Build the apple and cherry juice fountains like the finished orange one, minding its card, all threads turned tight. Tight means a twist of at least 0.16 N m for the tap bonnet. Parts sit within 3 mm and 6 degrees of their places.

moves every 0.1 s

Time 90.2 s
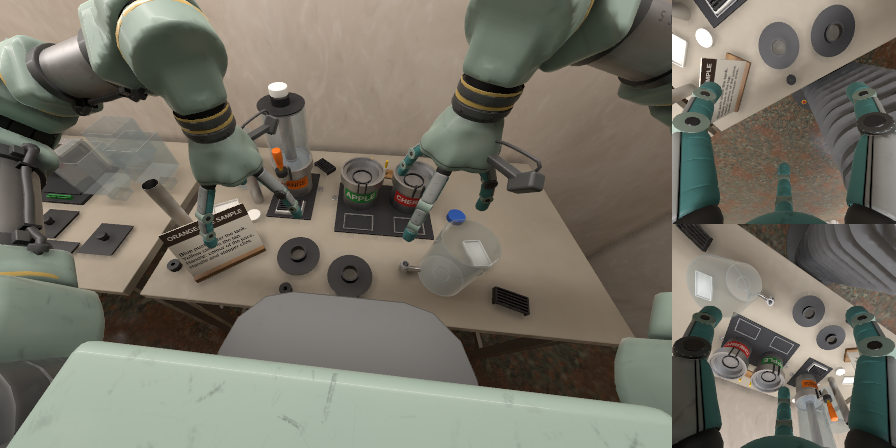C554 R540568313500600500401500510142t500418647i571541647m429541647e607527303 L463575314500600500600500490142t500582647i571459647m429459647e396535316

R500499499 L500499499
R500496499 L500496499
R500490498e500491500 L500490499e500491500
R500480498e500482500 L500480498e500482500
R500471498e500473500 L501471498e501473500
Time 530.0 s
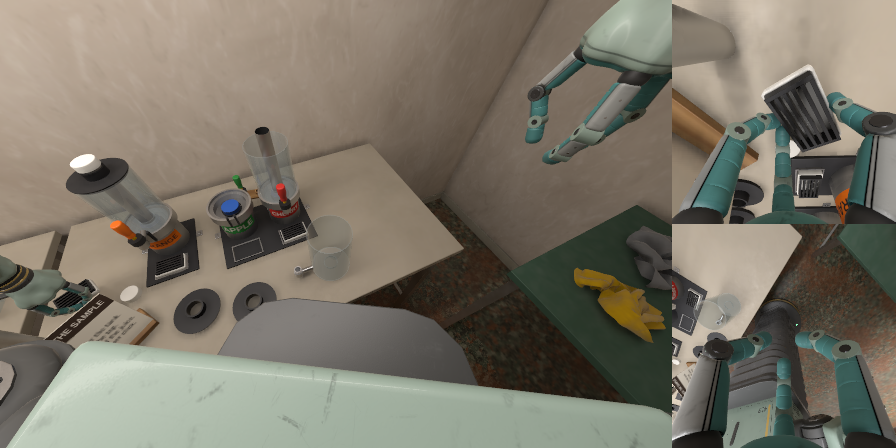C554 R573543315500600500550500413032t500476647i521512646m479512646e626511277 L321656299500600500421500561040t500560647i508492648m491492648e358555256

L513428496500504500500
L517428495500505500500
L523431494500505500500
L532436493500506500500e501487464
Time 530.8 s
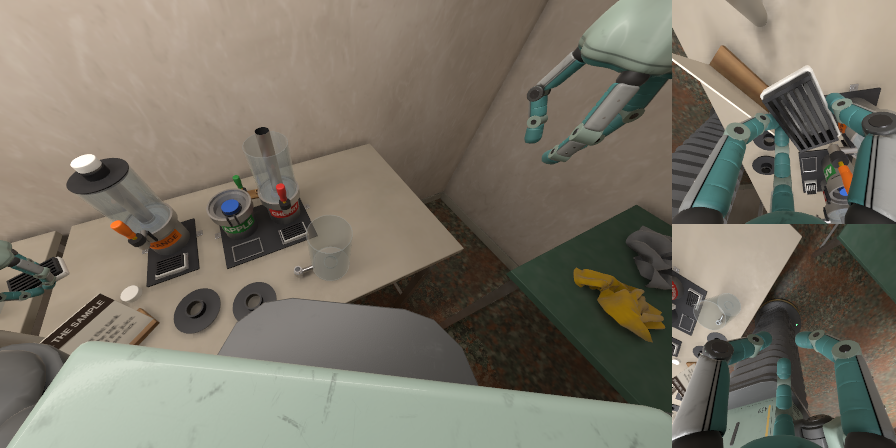C554 R573543316500600500550500413032t500476647i521512646m479512646e625511277 L342616295499600500429499571040t500559647i508491648m491492648e358543228

L571492489499507499500e502500486
L572499492500507499500
L573501497500507499500
L572503502500507499500
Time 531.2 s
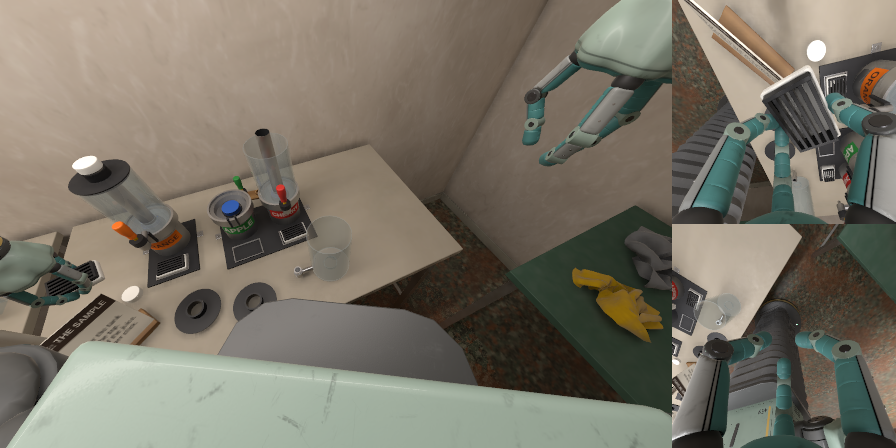C554 R573544316500600500550500413032t500476647i521512646m479512646e625512278 L366616293499600500435500576040t500559647i508491648m491492648e358544224

L572503509500507499500
L570502516500507499500e494513543
L569502523500507500500
L566502529500507500500
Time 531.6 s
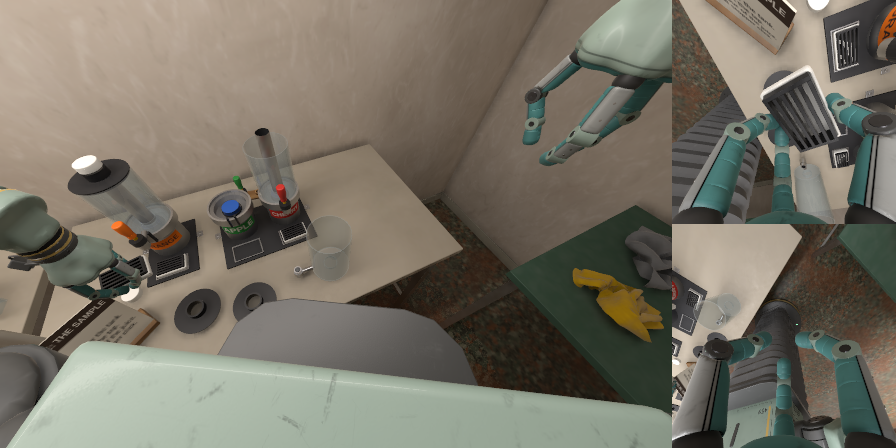C554 R573543316500600500550500413032t500476647i521512646m479512646e625511278 L389616298500600500441500581040t500559647i508491648m491491648e356546237

L563501535500507500500
L560503539500506499500
L557507541500506499500
L554514541500506499500
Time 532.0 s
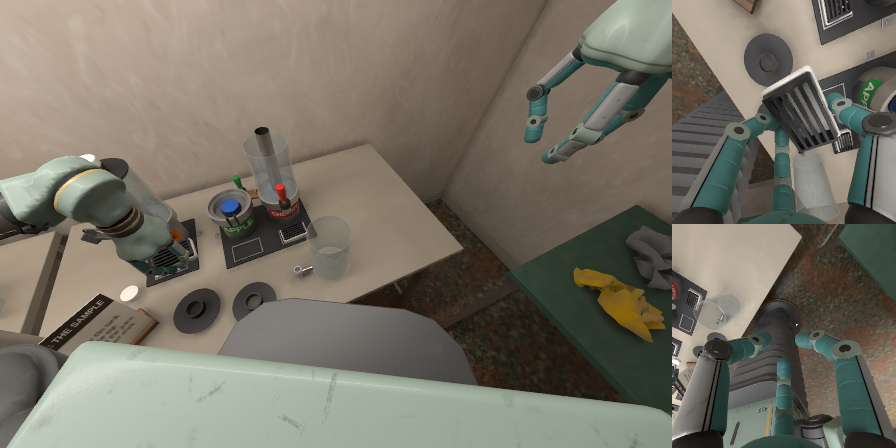C554 R573543316500600500550500413032t500476647i521512646m479512646e625511277 L410617311500600499448500585040t500559647i508491648m491491648e359551263

L550525539501506500500
L546536536501505500500
L538548529501505500500
L530556523501505500500
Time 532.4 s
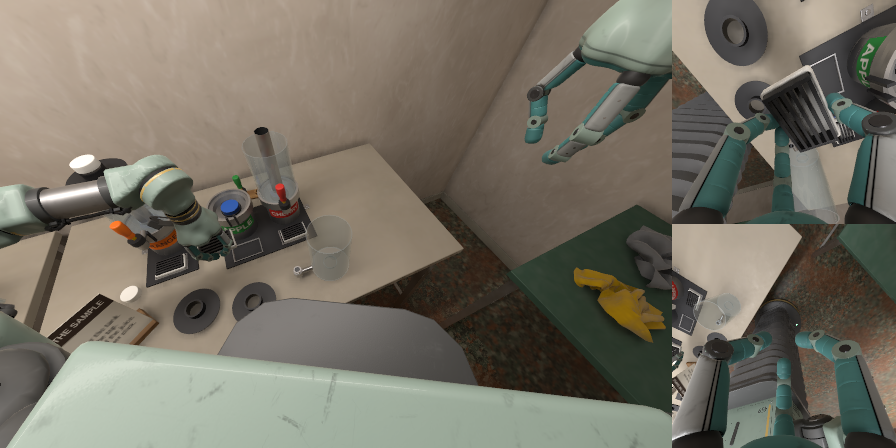C554 R573543315500600500550500413032t500476647i521512646m479512646e625511277 L426629324500600499453500588040t500559647i508491648m491491648e368559285

L521562515500504500500
L514564510500504500500
L508558505e516528513
L504547501501502500500
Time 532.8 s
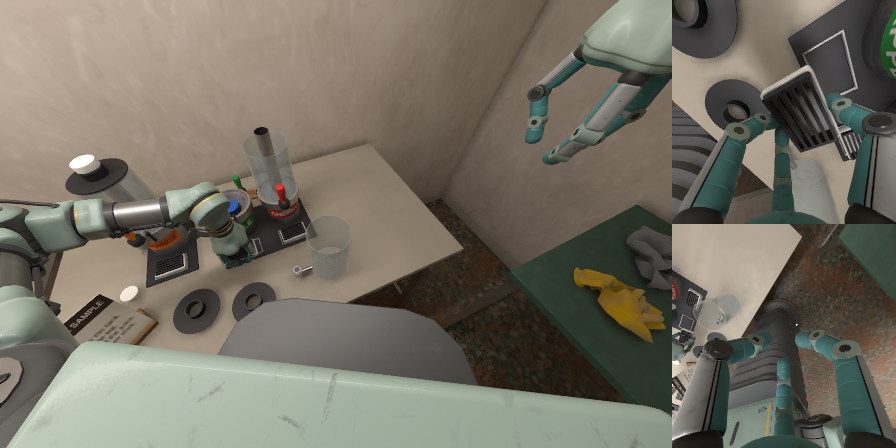C554 R573543315500600500550500413032t500476647i521512646m479512646e625511277 L431648328499600499457501590040t500559647i508491648m491491648e375570293

L502529500
L500513499
hold
L500499499
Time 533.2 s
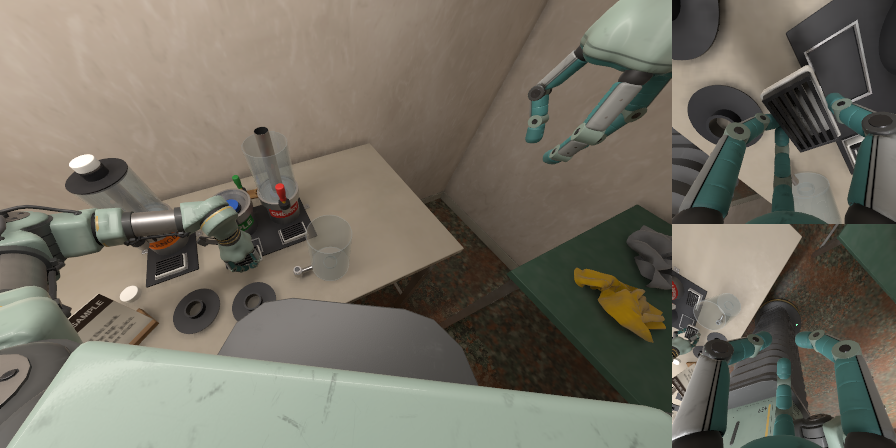C554 R573542315500600500550500413032t500476647i521512646m479512646e625511277 L432658328499600499458500591040t500559647i508491648m491491648e377573294

hold
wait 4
L499499499
hold
hold
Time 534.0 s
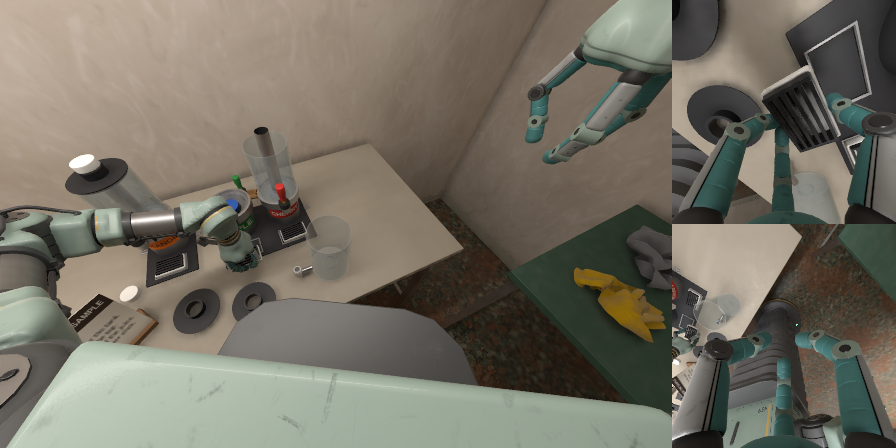C554 R573542315500600500550500413032t500476647i521512646m479512646e625511277 L432658329499600499458500591040t500559647i508491648m491491648e376573294

hold
L496507506
L492514515
L487519526500501502500
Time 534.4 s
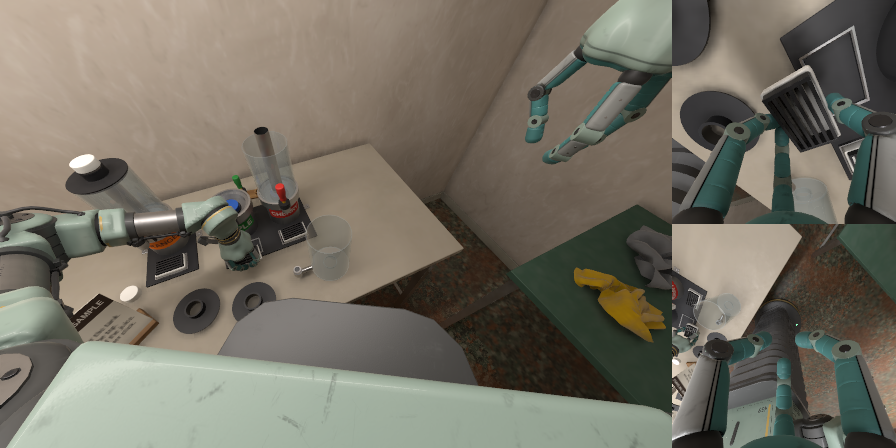C554 R573542315500600500550500413032t500476647i521512646m479512646e625511277 L430661332499600499458500591040t500559647i508491648m491491648e377574294

L485518534500501504500
L485513533500501506500
L488508528500501507500
L492503516
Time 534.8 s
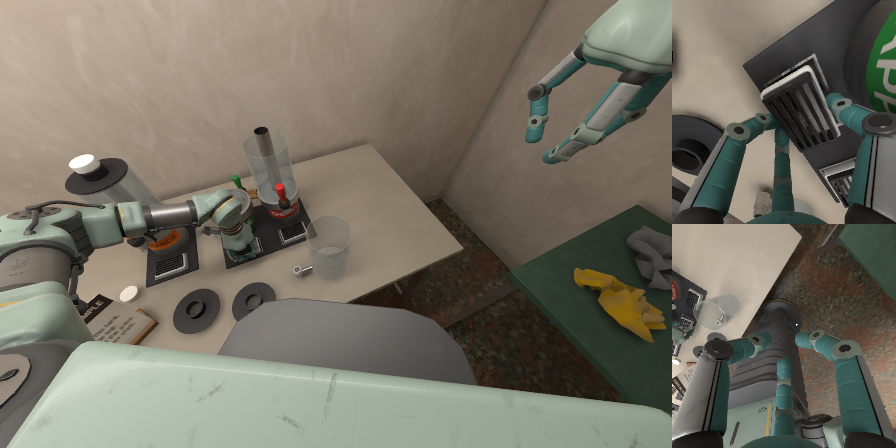C554 R573542315500600500550500413032t500476647i521512646m479512646e625511277 L425666342493600499460498591040t500559647i508491648m491491648e382577299

L497500507
Lt500493500
hold
Lm499504500
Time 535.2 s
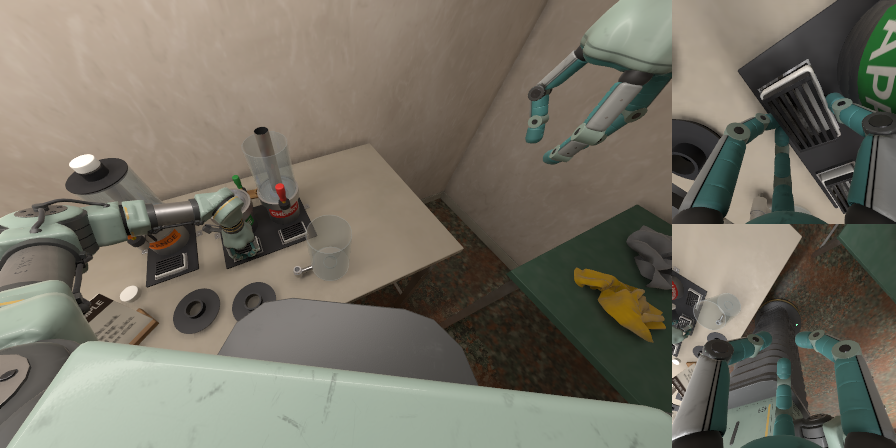C554 R572542315500600500550500413032t500476647i521512646m479512646e625511277 L424666343492600499460498592040t500559647i508491648m491491648e383577300

Li500505499m499503500
hold
hold
L500499501500500501500i500504500
L500501501
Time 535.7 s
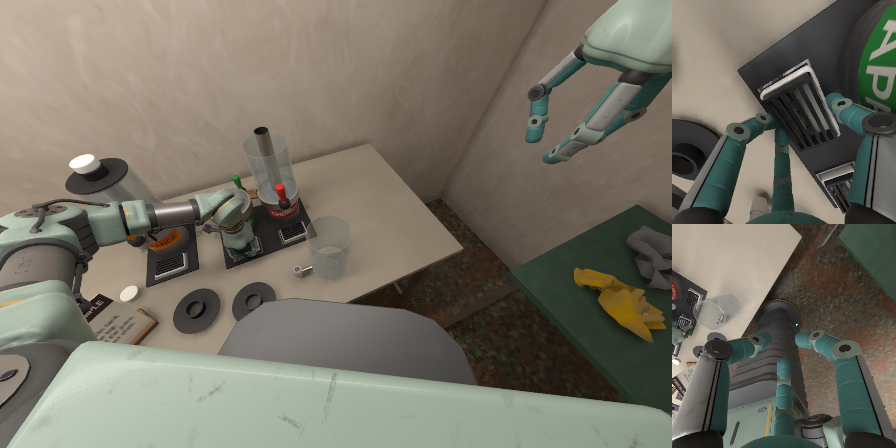C554 R573542315500600500550500413032t500476647i521512646m479512646e625511277 L424667343492600499460498591041t500559647i508491648m490491649e383577300

L502502501
L503501499
L504500498
L503500497
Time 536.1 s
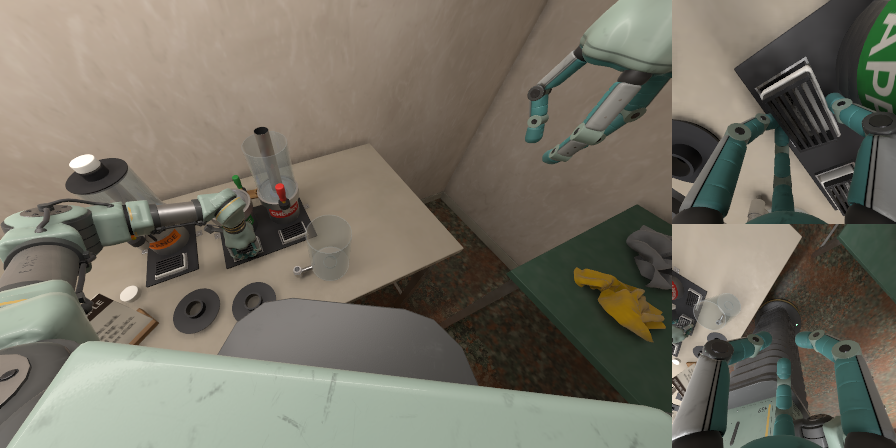C554 R573542315500600500550500413032t500476647i521512646m479512646e625511277 L425667344491600499460497591041t500559647i508491649m490491649e384578301

L502499497498500500500
L501499498497500499500m499503500
hold
hold
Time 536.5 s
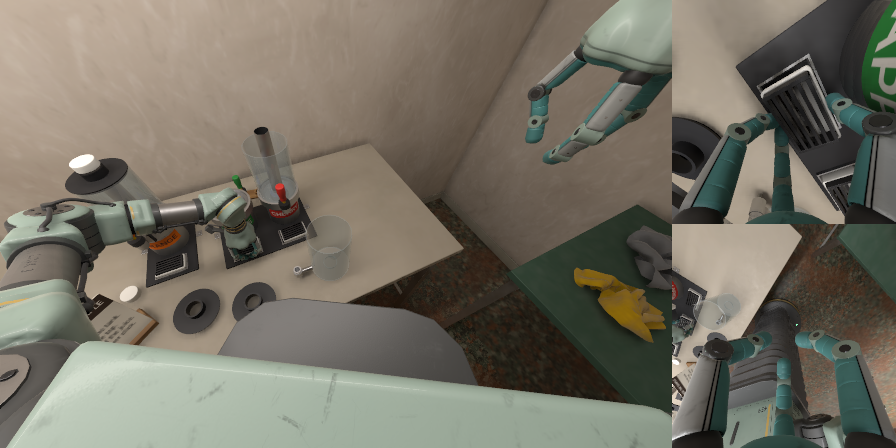C554 R573542315500600500550500413032t500476647i521512646m479512646e625511277 L426668343492600497460500592041t500559647i508491649m491491649e385578301

hold
Lt500507499i502499500m498499500
Lt500510498i503498500m497498500
Lt500510498
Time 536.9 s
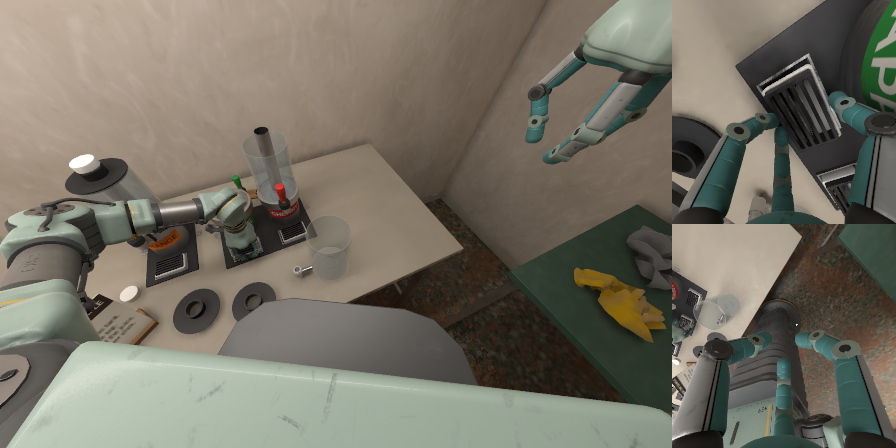C554 R573542315500600500550500413032t500476647i521512646m479512646e625511277 L426668343492600496460500592044t500562646i509491649m490491649e385578301

Lt500508499i502499500m498499500
Lt500504500i500501500m500501500
Lt500501501i499501500m501501500
Lt500498502
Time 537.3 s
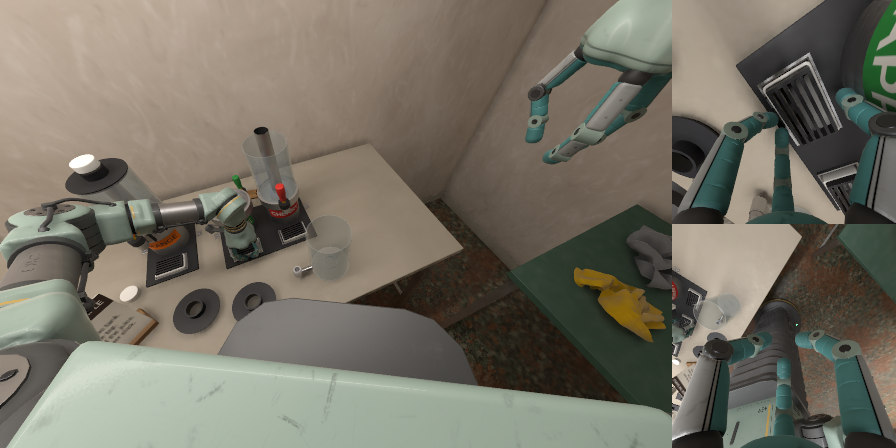C554 R573542315500600500550500413032t500476647i521512646m479512646e625511277 L426668343492600496460500592051t500570646i511490649m488490649e385578302

Lt500497502
Lt500499502
Lt500499500i503500499m498500499
Li504500500m496500500
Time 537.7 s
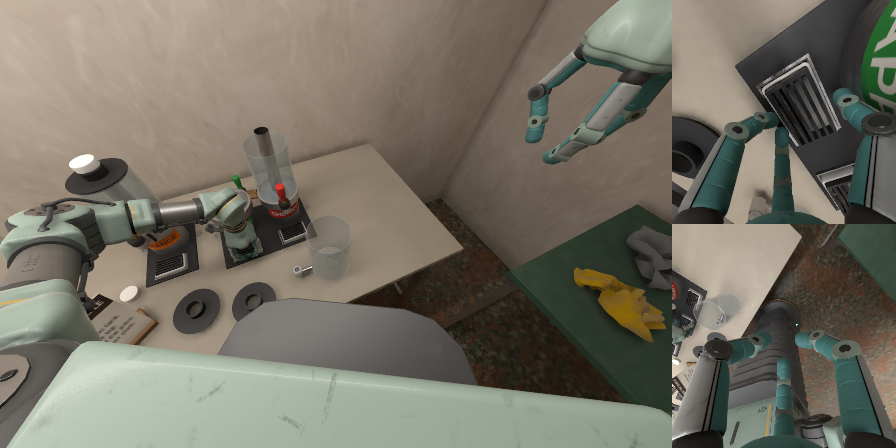C554 R573542315500600500550500413032t500476647i521512646m479512646e625511277 L426668343492600496460500592049t500568648i511490649m489490648e385578301

Li504500500m496500500
Li504500500m497500500
Lm498500499
L500494498i502500499m499500499
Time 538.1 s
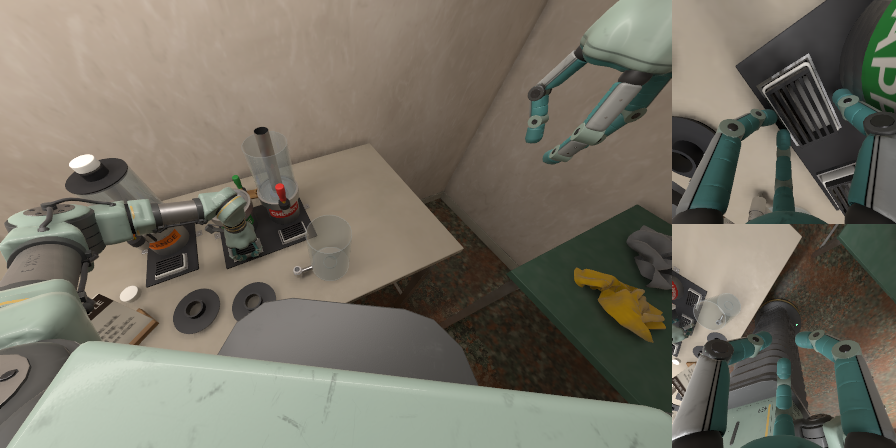C554 R572542315500600500550500413032t500476647i521512646m479512646e625511277 L426668343492600496460500592053t500568647i515491648m485491648e385578302

L500484497501500499500i500500499m500501499
L504478488502500497500i499501499
L509478474503499494500
L514479465503499494500t500504499
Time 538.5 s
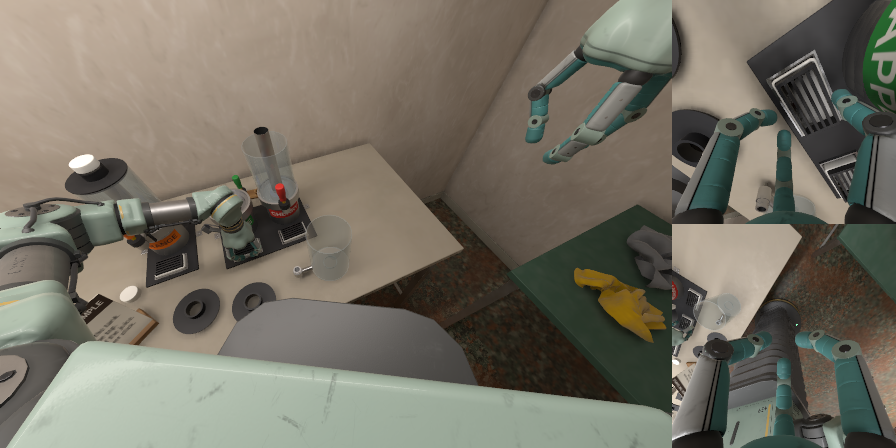C554 R573542315500600500550500413032t500476647i521512646m479512646e625511277 L426664341493600497460500592052t500567647i515491647m485491647e381575299

L515482460502500495500t500504499
L513486468502500497500t500501500
L508491480t500498500
L504496491500500499500
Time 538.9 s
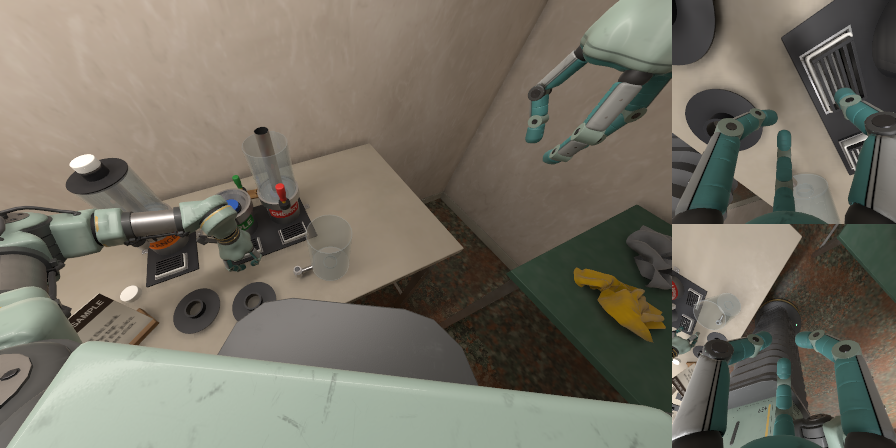C554 R573542315500600500550500413032t500476647i521512646m479512646e625511277 L431658329499600501459499591054t500569647i515491647m485491647e376574294

hold
hold
hold
hold
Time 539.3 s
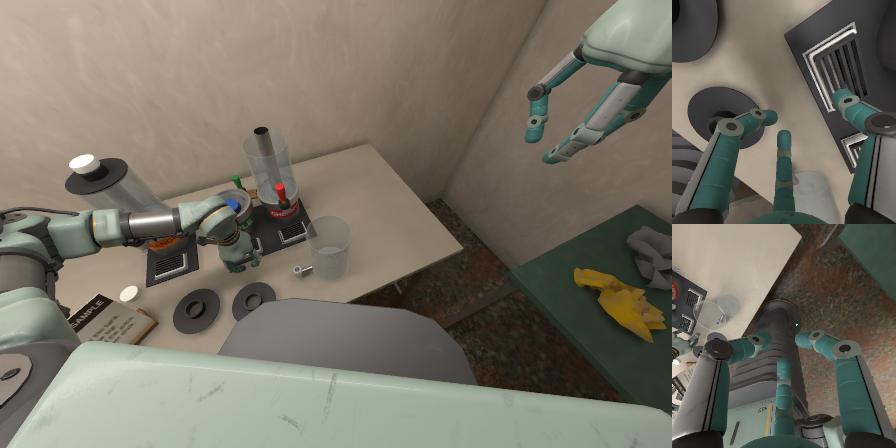C554 R573543315500600500550500413032t500476647i521512646m479512646e625511277 L432658329500600500459500591053t500568647i515491647m485491647e376574293

hold
L488496491500506500500t500478500i525486499m476486499
L474494482500514500500
L460491473500526500500m480488499
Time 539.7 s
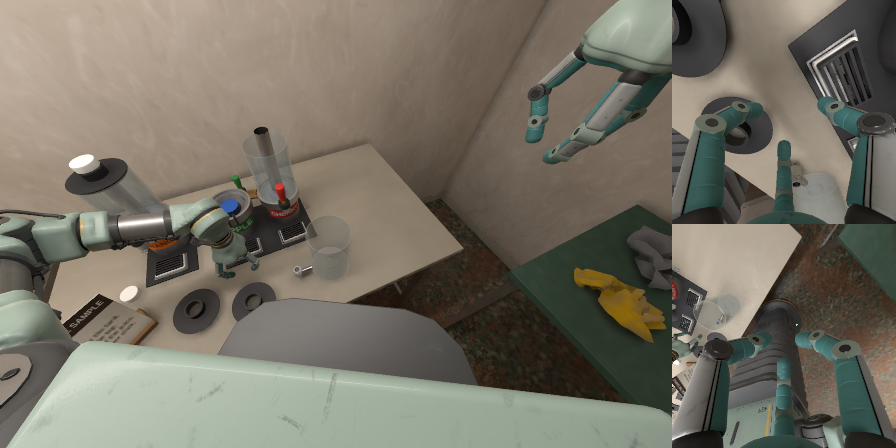C554 R572543315500600500550500413032t500476647i521512646m479512646e625511277 L426657325499600500468500595069t500548647i534480647m466480647e373572290

L452490467500536500500
L449489465500544500500t500499500i503498500
L449490465500546500500
L450490466499546500500
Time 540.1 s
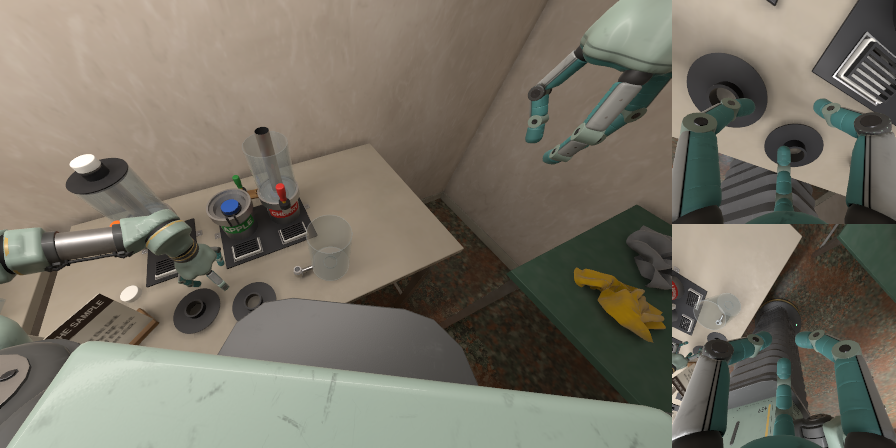C554 R573542315500600500550500413032t500476647i521512646m479512646e625511277 L410654314500600500517500599076t500546647i540477647m460477646e364563275

L451490467500543500500
L456490469499536500500
L463491474500526500500
L477494483500515500500
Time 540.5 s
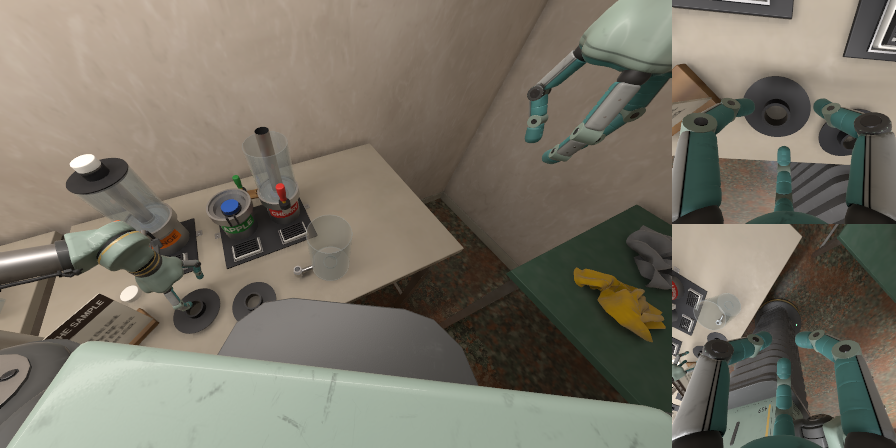C554 R573542316500600500550500413032t500476647i521512646m479512646e625511277 L395651305500600500554500584076t500546647i540477647m460477646e358555259

L489497491
hold
L500499499
hold
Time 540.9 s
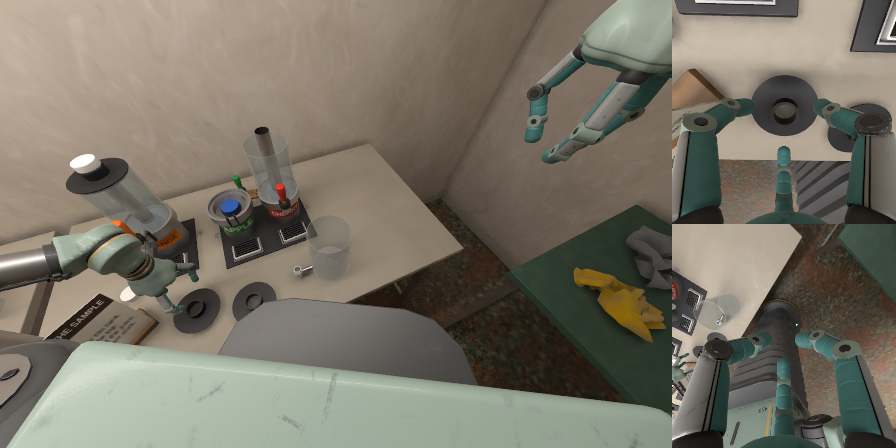C554 R573542316500600500550500413032t500476647i521512646m479512646e625511277 L393651303500600500557500582076t500546647i540477647m460477646e357553256

hold
hold
L506507489
L510518481
L511532480
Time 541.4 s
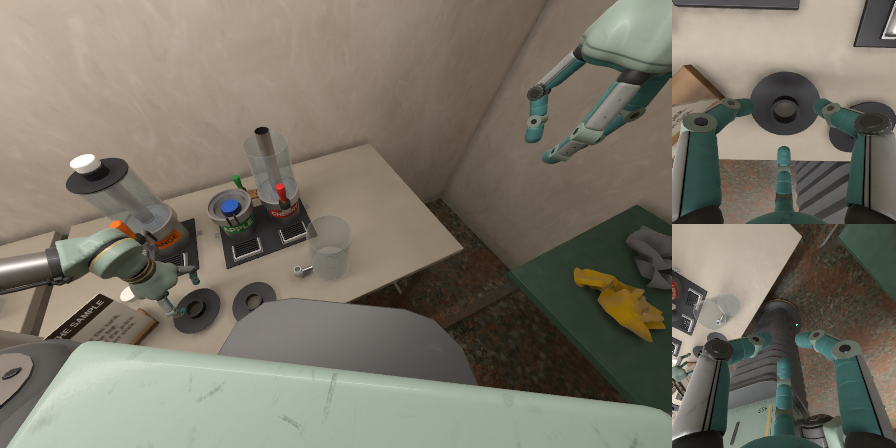C554 R573542316500600500550500413032t500476647i521512646m479512646e625511277 L395653301500600500557500582076t500546647i540477647m460477646e357554257

L508540486
L504539493
L502532497
L501519499
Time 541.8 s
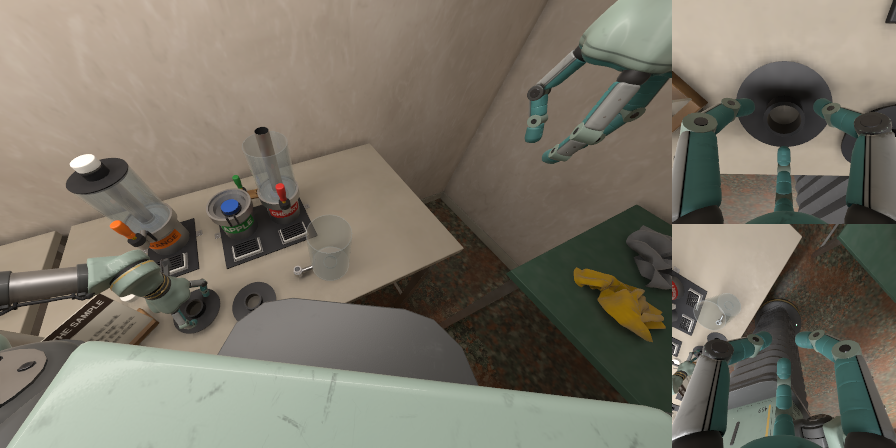C554 R573542316500600500550500413032t500476647i521512646m479512646e625511277 L396666298500600500557500582076t500546647i540477647m460477646e359559262

L501509499
hold
L500499498
hold
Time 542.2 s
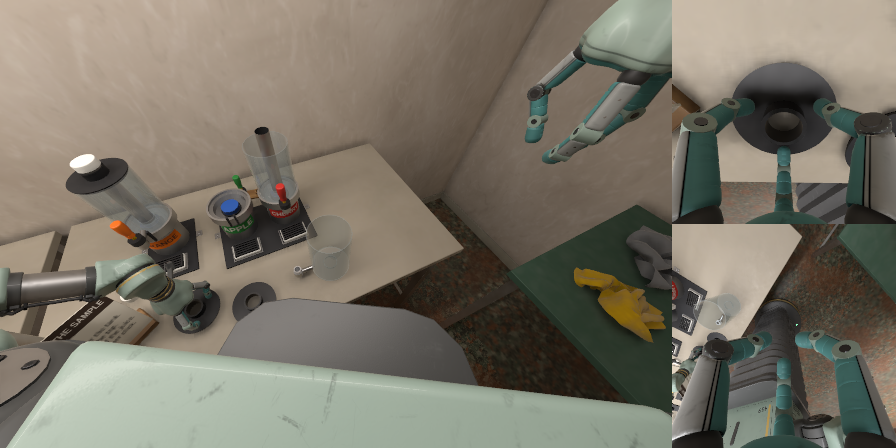C554 R573542315500600500550500413032t500476647i521512646m479512646e625511277 L396669298500600500557500582076t500546647i540477647m460477646e359561263

hold
hold
Lt500496500i496502500m503502500
Lt500495500m504502500
Lt500495500i496502500m504502500
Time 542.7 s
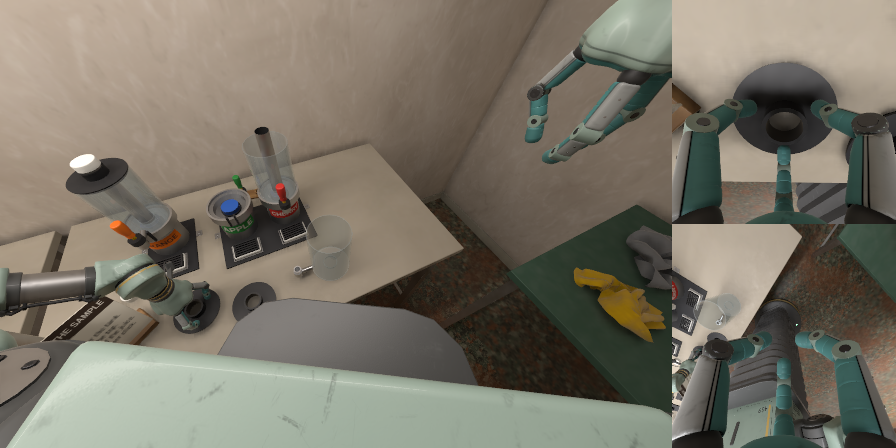C554 R573542316500600500550500413032t500476647i521512646m479512646e625511277 L396669298500600500557500582069t500542647i537479647m463479646e359561263

Lt500495500i496503500m504502500
Lt500495500i496503500m504503500
Lt500495500i496503500m504503500
Lt500495500i495502500m504503500
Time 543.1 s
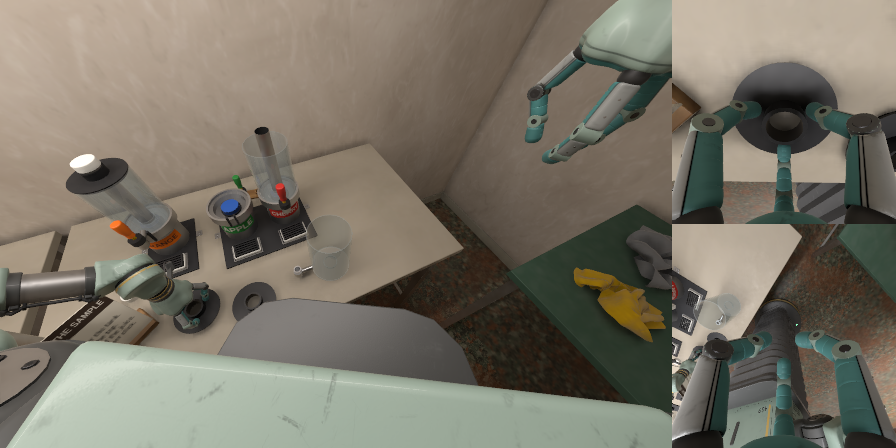C554 R573542316500600500550500413032t500476647i521512646m479512646e625511277 L396669298500600500557500582058t500536647i532482647m467481646e359561263

Lt500495500i495502500m504502500
Lt500495500i495502500m504502500
Lt500495500i496503500m504502500
Lt500498500i499501500m504502500
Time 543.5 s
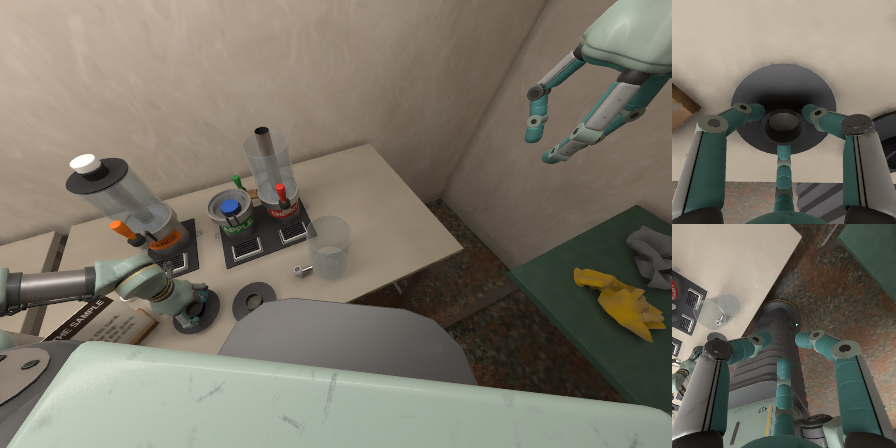C554 R573542316500600500550500413032t500476647i521512646m479512646e625511277 L396669298500600500557500582050t500531647i528483647m471483647e359561263

Lt500497499i496503499m504502499
Lt500490496i488507495m511507496
Lt500484494i480512491m518511492
L501497499t500483493i478512490m520512491
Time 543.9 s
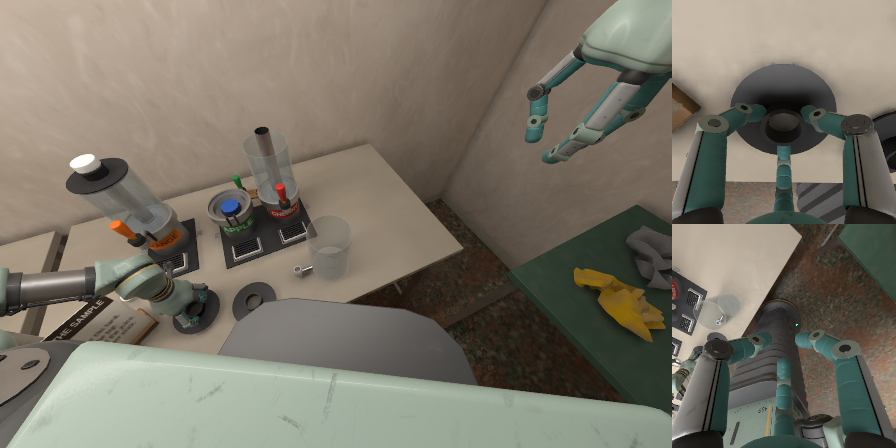C554 R573542316500600500550500413032t500476647i521512646m479512646e625511277 L396669298500600500557500582046t500530646i527484646m472484646e359561263

L501488499t500484494i479512491
L501477500
L503461503
L505448507
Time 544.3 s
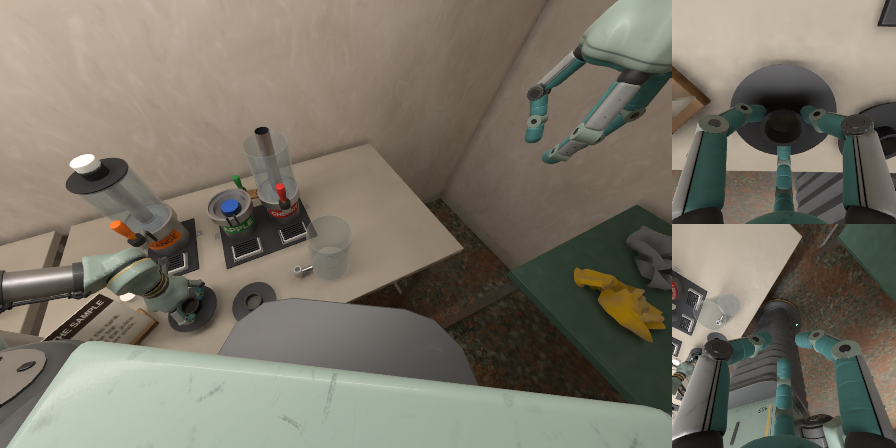C554 R573542315500600500550500413032t500476647i521512646m479512646e625511277 L397660298500600500557500582046t500530646i527484646m472484646e359558260

L509439513
L512436519
L516436526
L519438532
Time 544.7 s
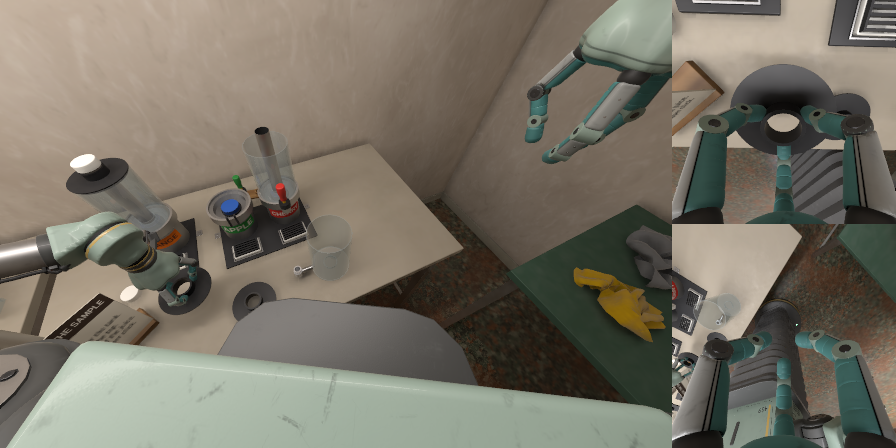C554 R573542316500600500550500413032t500476647i521512646m479512646e625511278 L401639306500600500557500582046t500530646i527484646m472484646e357553257

L522442537
L525445540e508501538
L526448542e511497545
L527450545e516496550
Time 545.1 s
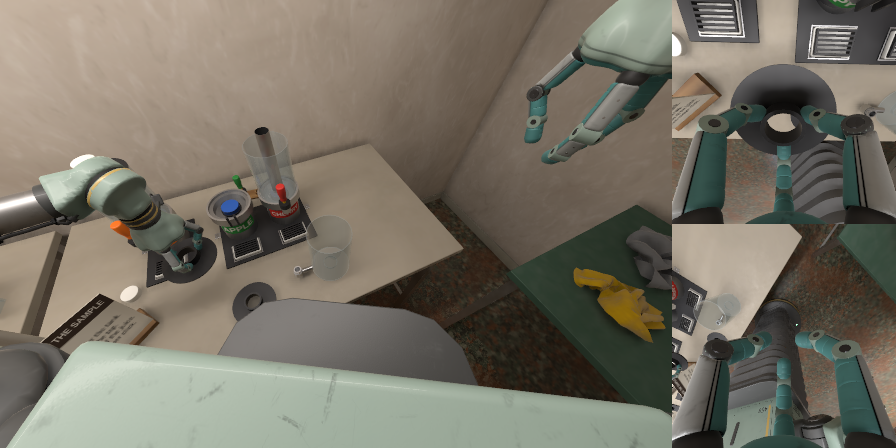C554 R573543316500600500550500413032t500476647i521512646m479512646e625511277 L409621319500600500557500582046t500530646i527484646m472484646e360553267

L527452546e519493553
L528453546
L528453546500501500500
L528452546
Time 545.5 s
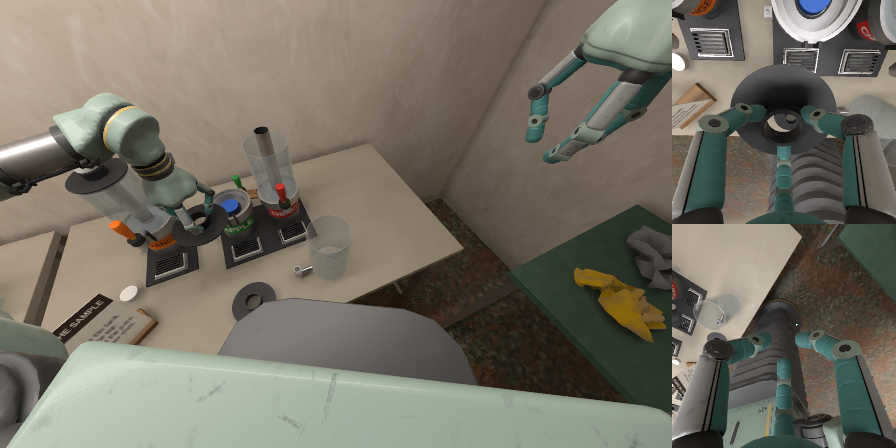C554 R573542315500600500550500413032t500476647i521512646m479512646e625511277 L418605336500600500557500582046t500530646i527484646m472484646e366549284

L528452547
L528452546
L528453546
L528453546
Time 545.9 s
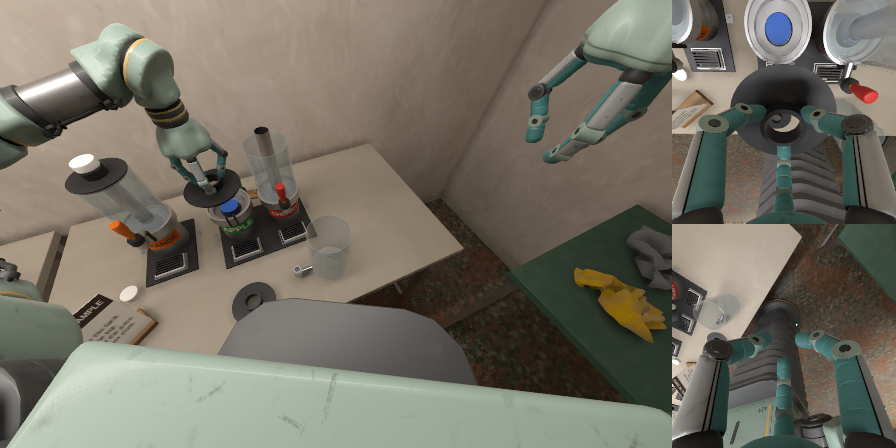C554 R573542315500600500550500413032t500476647i521512646m479512646e625511277 L427589352500600499557500582046t500530646i527484646m472484646e377542300

L528453546
L528453546
L528453546
L528454547
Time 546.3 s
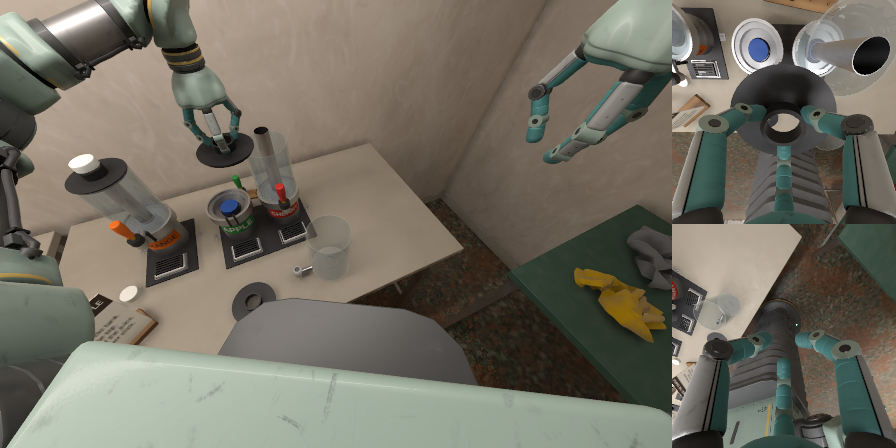C554 R572542315500600500550500413032t500476647i521512646m479512646e625511277 L436574368500600499557501582046t500530646i527484646m472484646e392531312

L529458550
L530466551
L529488550
L526510544
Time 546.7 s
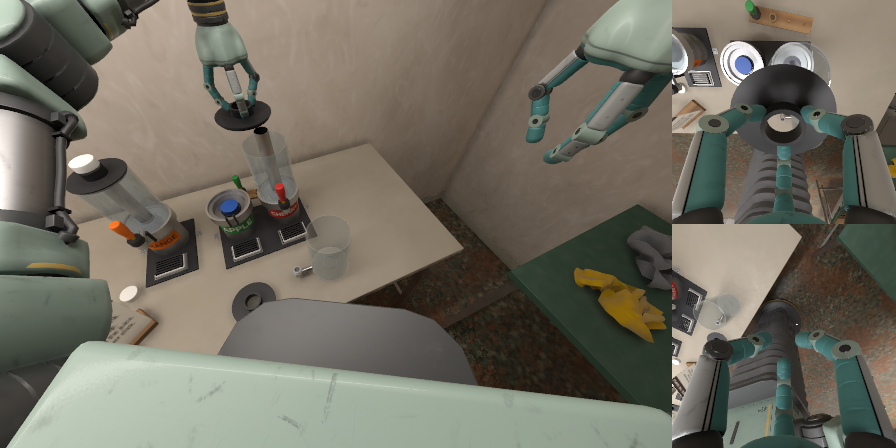C554 R572542315500600500550500413032t500476647i521512646m479512646e624511277 L446565386500600499557501582046t500530646i527484646m472484646e414522322

L518530530
L509536516
L501527505
L498514499
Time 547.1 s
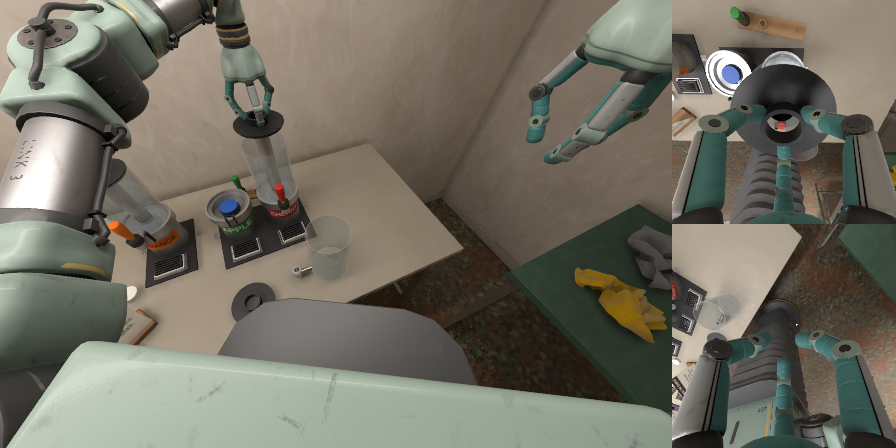C554 R572542315500600500550500413032t500476647i521512646m479512646e624511276 L450575392500600499557501582046t500530646i527484646m472484646e424527327

hold
hold
hold
hold
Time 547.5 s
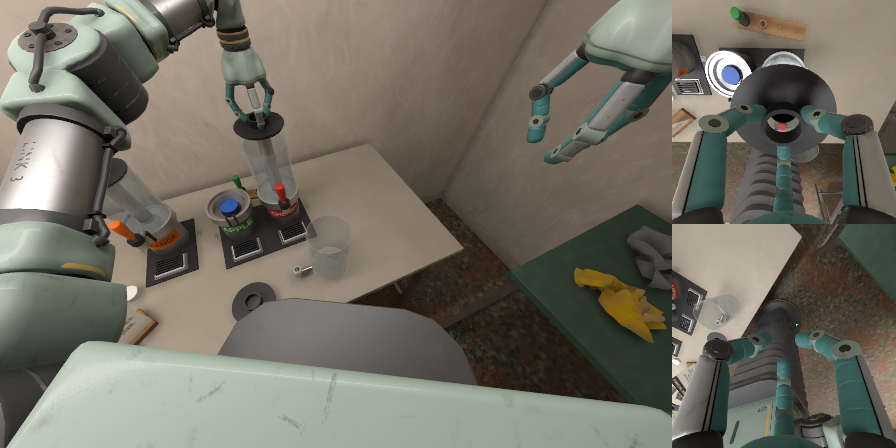C554 R572542315500600500550500413032t500476647i521512646m479512646e625511276 L450576392500600500557500582046t500530646i527484646m472484646e423528327

hold
hold
L499499498
hold
hold
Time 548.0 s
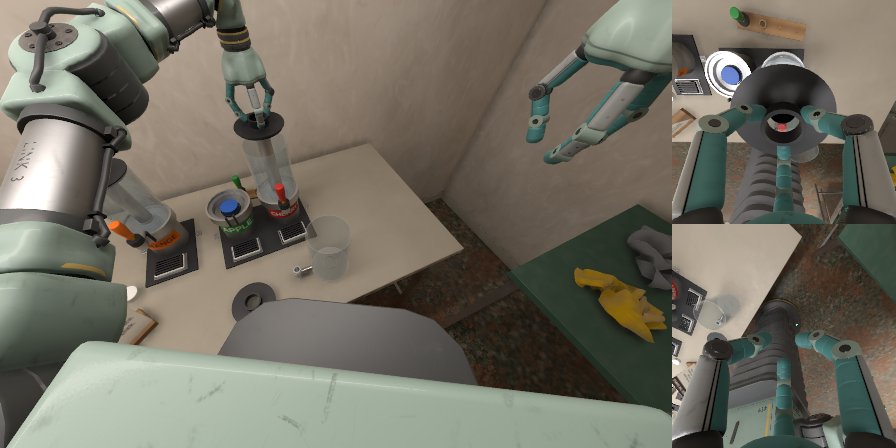C554 R572542315500600500550500413032t500476647i521512646m479512646e625511276 L450576392500600500557500582046t500530646i527484646m472484646e423528327

hold
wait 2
L499499497
Li479511491m520511491
hold
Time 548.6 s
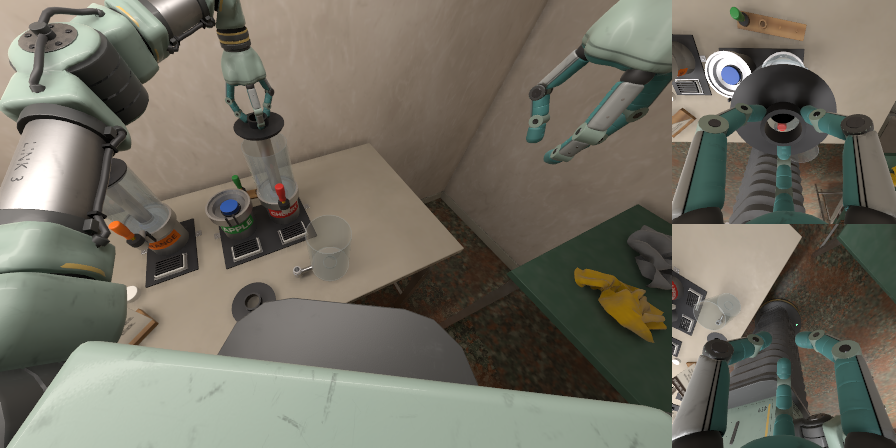C554 R572542315500600500550500413032t500476647i521512646m479512646e624511276 L450576392500600500557500582046t500530646i527484646m473484646e423528327

hold
hold
L498505495505500498500
L496511494510500496500
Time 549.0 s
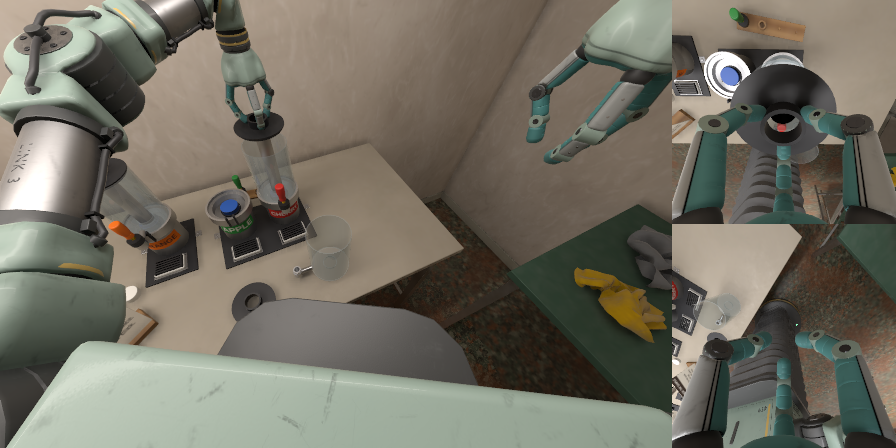C554 R572542315500600500550500413032t500476647i521512646m479512646e624511276 L449577392501600502557498582046t500530646i527484646m473484646e421529327

L495512493511500495500
L496507494509500496500
L499502497
L501501500
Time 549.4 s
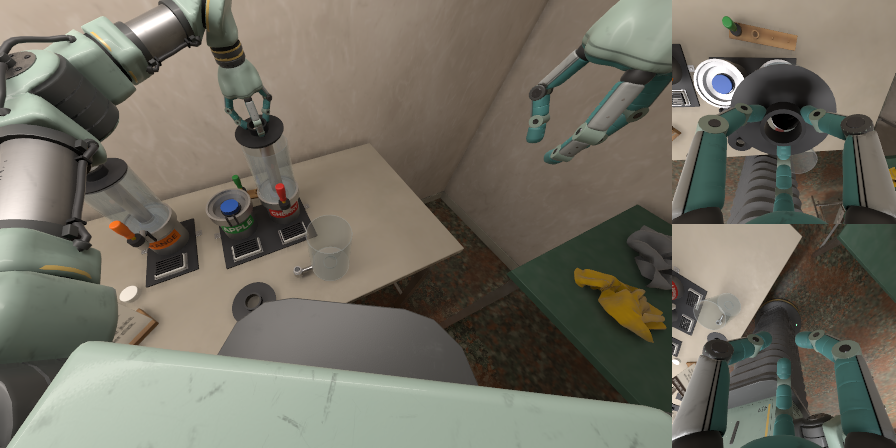C554 R573542315500600500550500413032t500476647i521512646m479512646e625511276 L449580391505599512557487581046t500529646i527484646m473484646e411534324

L502500502
L502500502
L501500502497500501500
L500501501493500503500
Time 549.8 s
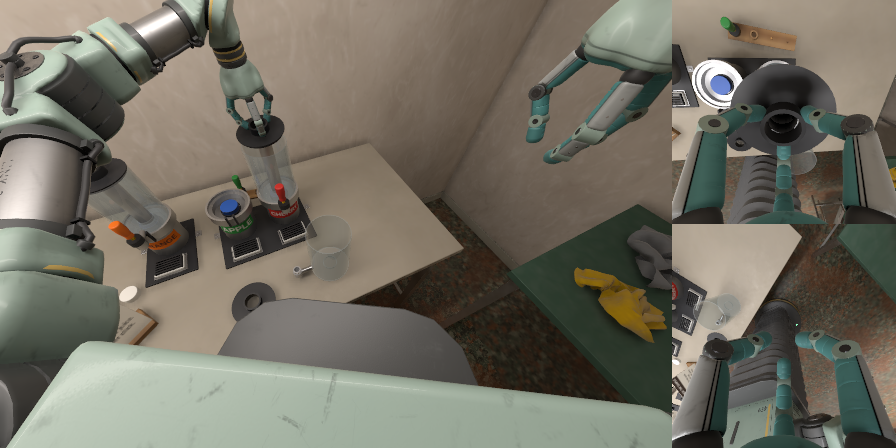C554 R572542315500600500550500413032t500476647i521512646m479512646e624511276 L449581392504599510557489581046t500529646i527484646m473484646e412534324

L500501500490500504500
L501501499490500504500
hold
L501500498497500501500
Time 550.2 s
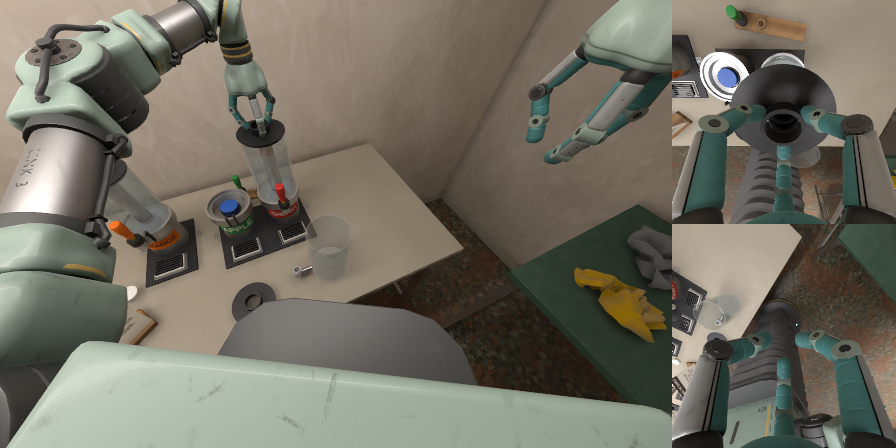C554 R572542315500600500550500413032t500476647i521512646m479512646e624511276 L449581392500600500557499582046t500529646i527484646m473484646e421532327

hold
hold
hold
hold
